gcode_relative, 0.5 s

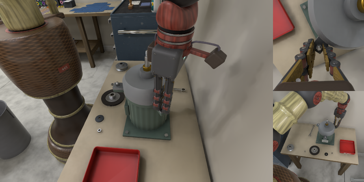R 774 -50 899, -7 4 -100, -7 100 5, 20. Camera 881 -316 1191, -45 60 -66, 83 55 -6

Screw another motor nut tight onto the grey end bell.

G91 G1 X1.7 Y-0.7 Z7.4 A1.9 B-2.6 C43.6 S19.8
